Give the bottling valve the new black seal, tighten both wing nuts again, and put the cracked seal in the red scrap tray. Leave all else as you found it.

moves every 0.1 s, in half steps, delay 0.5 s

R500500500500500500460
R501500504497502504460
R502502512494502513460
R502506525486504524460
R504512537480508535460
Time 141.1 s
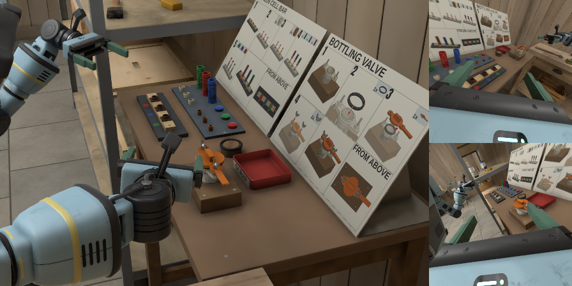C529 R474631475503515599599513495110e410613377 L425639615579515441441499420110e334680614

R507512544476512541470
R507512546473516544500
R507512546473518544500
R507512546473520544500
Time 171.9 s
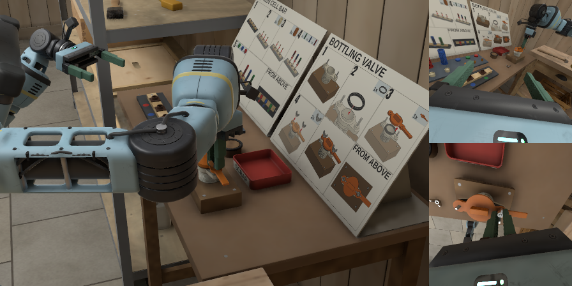C529 R496654504500600500574500432012e479607429 L427639596584515448447499415110e336680587

R500500500500404502500
R500500500500402502500
R500498500500402502500
R500498500500406502500e500492500
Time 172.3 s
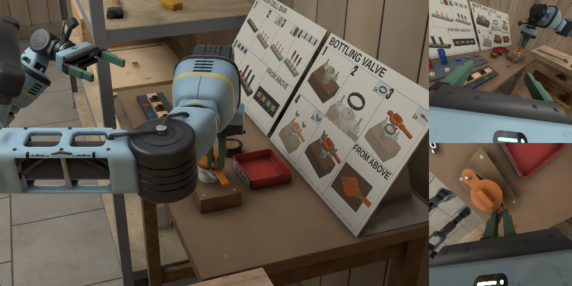C529 R496654504500600500600500499012e479607429 L427639596584515448447499415110e335680587

R500500500500422502500
R500500500500442500500
R500496500500468500500
R500492500
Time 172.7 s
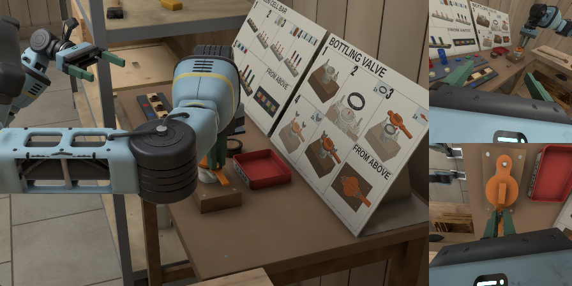C529 R496654504500600500581500559012e479607429 L427639596584515448447499415110e336680587

hold
hold
hold
R500492500
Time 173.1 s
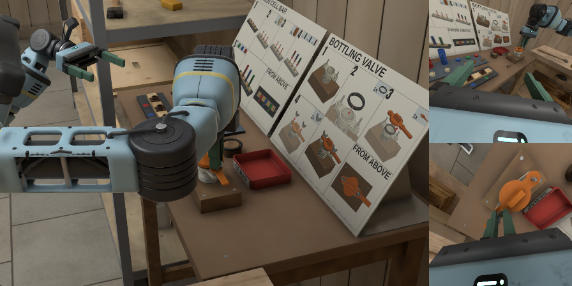C529 R496654504500600500526500597012e479606429 L427639596584515448447499415110e335680587

R500480498
R505464489500502500500
R513456472500504500500
R527468445500510500500
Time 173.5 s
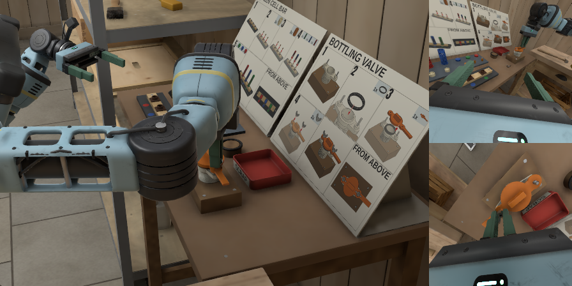C529 R496653504500600500521500598012e479606429 L427639596584515447447499415110e335680587

R538488418500516502500
R543498405500518502500
R546502402500516500500
R543516405498516500500
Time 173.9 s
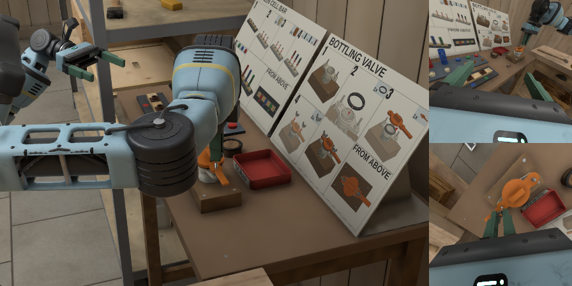C529 R497647502500600500522500597012e479604428 L427639596584515447447499415110e335680587

R539534415498516500500
R528564441500512500500
R516588469e490530473
R507596487
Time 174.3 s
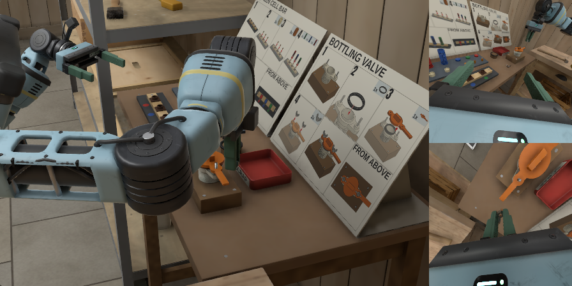C529 R505644484500600500533500594012e477603416 L427639596584515447447499415110e336680587

R500588498
R500570500
R500552500
R500532500
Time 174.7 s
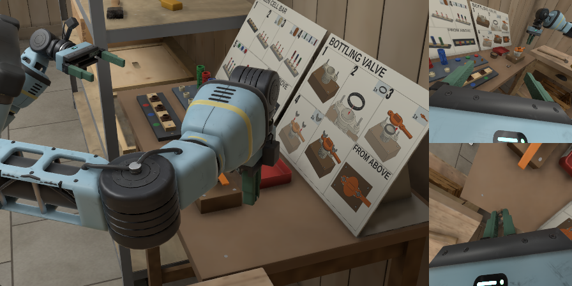C529 R513655469499600500542500591012e473607404 L427639596584515447447499415110e336680587

R498522500
R500510500
hold
hold
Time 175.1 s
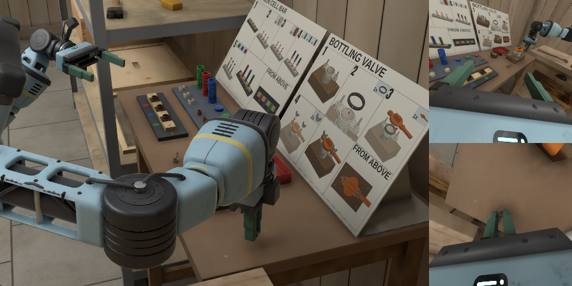C529 R513672468500600500542500591012e473614402 L427639596584515448447499415110e336680588

hold
R500500500500500500515
R500500500500500500514
hold
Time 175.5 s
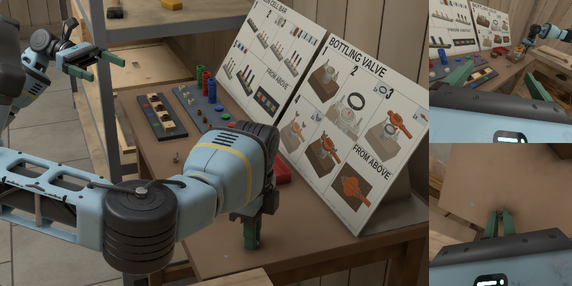C529 R513676468500600500542500591012e472616402 L427639596584515447447499415110e336680588

hold
R500494500 L502500499504500499460
R500486500 L508498494514502495460
R500466502500508498500 L518496486529504488460
R499446504502520499500 L530494476548506480461
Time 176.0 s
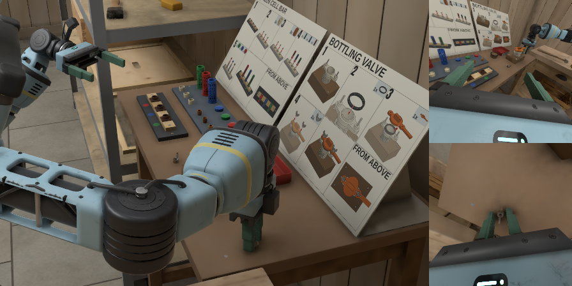C529 R513676468500600500542500591026e472616402 L427639596584515447447499415110e336680588

R496438507511542498500 L543490467568508473500
R493446513517570498500 L553490459584512466500e542492522
R494458515521588499500 L558488452597518463500e548488532
R494472517524592502500 L561490449603522465500e547478544
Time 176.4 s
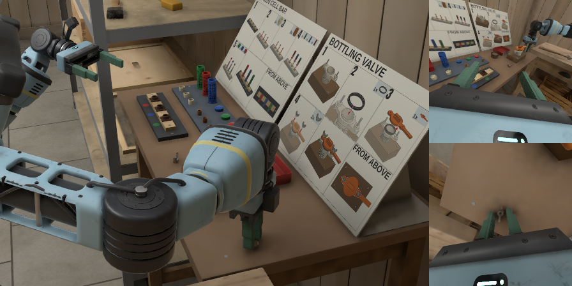C529 R513674468500600500543500590026e472616402 L428638595584516448446507416081e336680588

R492482517525592506500 L559492448605524465500e549470553
R492482517527592508500 L557492448604528467500e554462558
R494484517526586510500 L556492447604532469500e562454560
R495486513524572512500 L555494449605536471500e569446555
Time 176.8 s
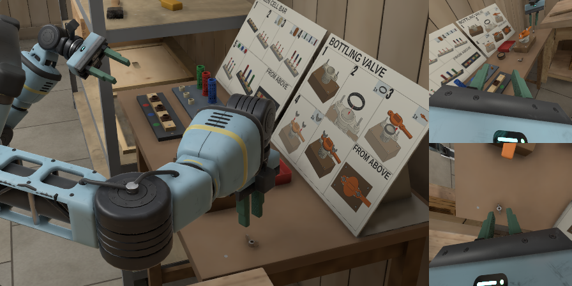C529 R512661470503600509575492566026e472612399 L438637587584525452448560439049e343679592

R495492511518554510500 L553498449604538475500e577442549
R499494506513536507500 L551498448604540477500e585440539
R497496503507518506500 L550500446604544479500e593442526
R498498501503506503500 L548502445603546483500
